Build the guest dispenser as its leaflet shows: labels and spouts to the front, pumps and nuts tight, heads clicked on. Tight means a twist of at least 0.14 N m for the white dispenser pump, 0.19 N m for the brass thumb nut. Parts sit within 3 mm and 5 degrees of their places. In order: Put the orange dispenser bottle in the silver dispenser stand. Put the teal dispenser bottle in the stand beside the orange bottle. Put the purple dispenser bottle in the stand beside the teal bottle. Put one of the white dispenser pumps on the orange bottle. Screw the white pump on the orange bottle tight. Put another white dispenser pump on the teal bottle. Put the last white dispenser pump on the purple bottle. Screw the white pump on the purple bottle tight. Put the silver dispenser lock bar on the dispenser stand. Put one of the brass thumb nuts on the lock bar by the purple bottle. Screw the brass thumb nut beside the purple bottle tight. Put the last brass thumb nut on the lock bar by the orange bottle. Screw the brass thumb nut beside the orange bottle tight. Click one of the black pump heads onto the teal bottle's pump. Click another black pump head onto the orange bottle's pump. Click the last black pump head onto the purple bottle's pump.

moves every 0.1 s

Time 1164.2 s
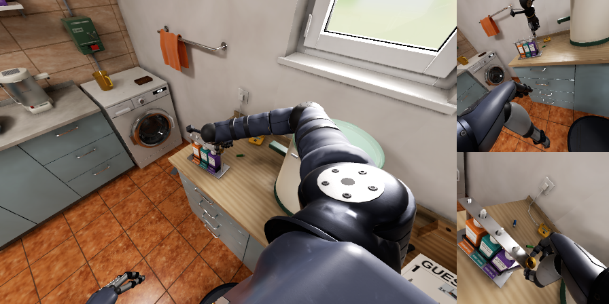C547 R491647395500600500540500592016t514525624i516568625m507545569r490542562l479541556e555571353 L434654257533594507493510401096t515512623i521394624m504394625r487393622l472396602e457626166 E456547

Rt486505500i513496500
Rt487507500i512493500
Rt494508499i505493499
Rt503510499i499491498
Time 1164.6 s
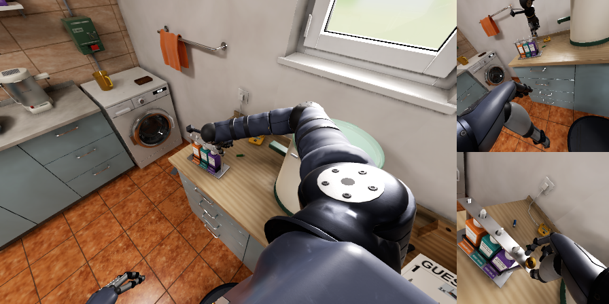C547 R491647396500600500540500592009t500530624i530563625m507545569r490542562l479541556e554571353 L434654257533594507493510401096t515512623i521394624m504394625r487393622l472396602e457626166 E456547

Rt508511499i494489498
Rt510508499
Rt510507499i495493498
hold
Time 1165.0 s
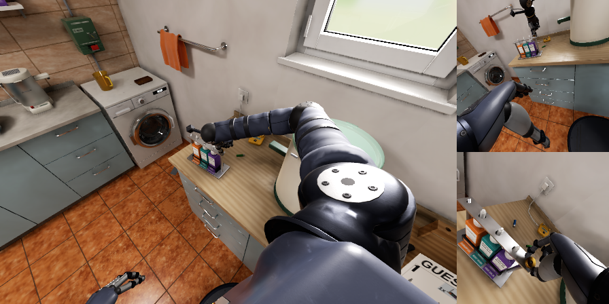C547 R491647396500600500540500592003t503534624i528558625m507545569r490542562l479541556e554571353 L434654257533594507493510401096t515512623i521394624m504394625r487393622l472396602e457626166 E456547

Rt510507499i495494497
Rt511508498i494494497
Rt512508497i494494496
Rt512509497i494492497
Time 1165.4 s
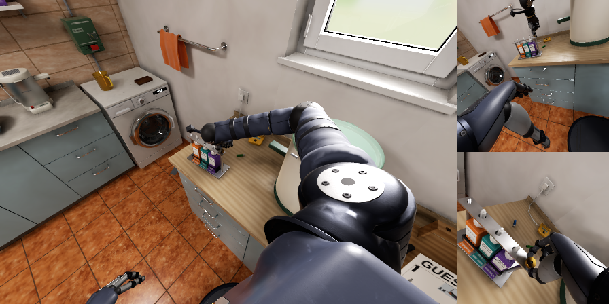C547 R491647395500600500540500592007t506531624i523561625m507545569r490542562l479541556e555571353 L434654257533594507493510401096t515512623i521394624m504394625r487393622l472396602e457626166 E456547

Rt511511497i495491497
Rt510512497
Rt504501500i497501500
Rt502498499i499503500
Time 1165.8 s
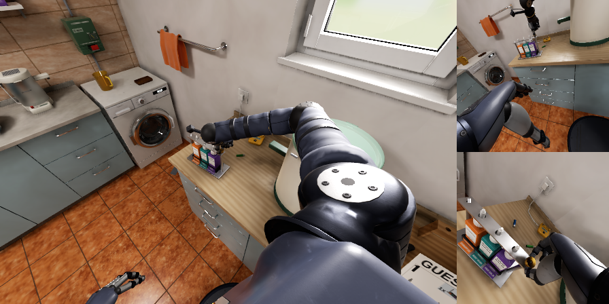C547 R491647395500600500540500592010t514529625i516563625m507545569r490542562l479541556e554571353 L434654257533594507493510401096t515512623i521394624m504394625r487393622l472396602e457626166 E456547

Rt501496499i499505500
Rt499497499i501504499
Rt493499500i507502500
Rt487503500i512497500
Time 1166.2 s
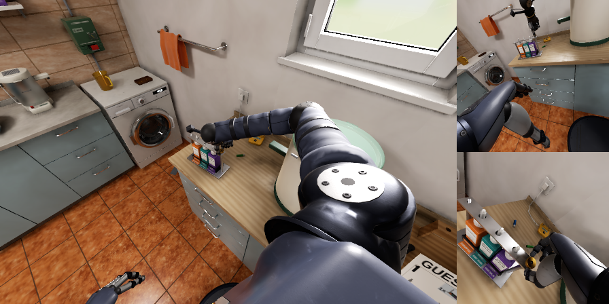C547 R491647395500600500540500592017t513525624i518568624m507545569r490542562l479541556e555571353 L434654257533594507493510401096t515512623i521394624m504394625r487393622l472396602e457626166 E456547

Rt486507500i513493500
Rt491508500i508492500
Rt499509500i501492499
Rt507511499i496490498
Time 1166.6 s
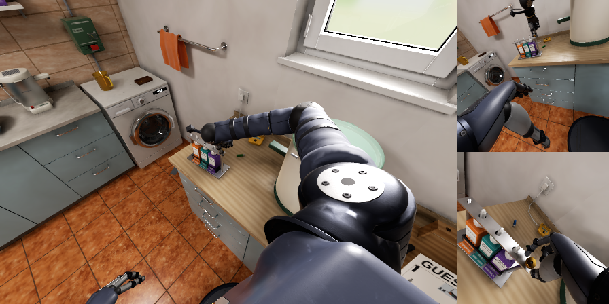C547 R491647396500600500540500592006t499532624i530561625m507545569r490542562l479541556e554571353 L434654257533594507493510401096t515512623i521394624m504394625r487393622l472396602e457626166 E456547

Rt509511499i494489497
Rt510507499i495493498
Rt510507499
Rt510507498i495494497
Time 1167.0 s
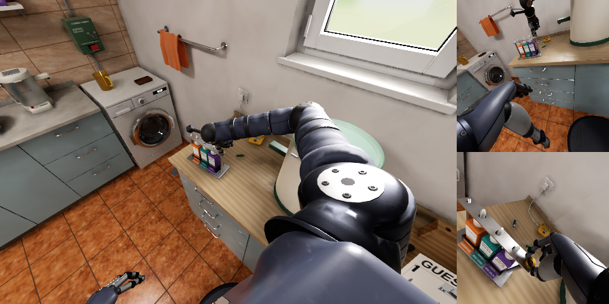C547 R491647395500600500540500592003t503534624i527558625m507545569r490542562l479541556e554571353 L434654257533594507493510401096t515512623i521394624m504394625r487393622l472396602e457626166 E456547

Rt511507498i495494497
Rt511508498i494493497
Rt512509497i494493497
Rt512510497i495492497
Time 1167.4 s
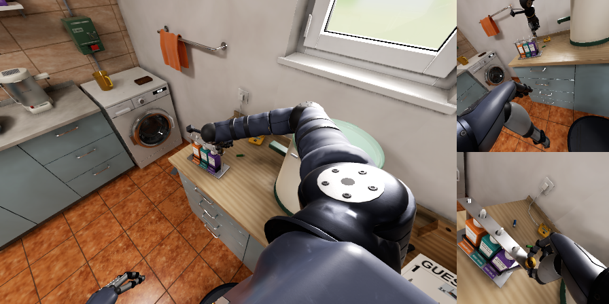C547 R491647395500600500540500592008t507530624i521562625m507545569r490542562l479541556e555571353 L434654257533594507493510401096t515512623i521394624m504394625r487393622l472396602e457626166 E456547

Ri496491496
Rt509512497i498490497
Rt503500499i498502500
Rt501497499i499505500
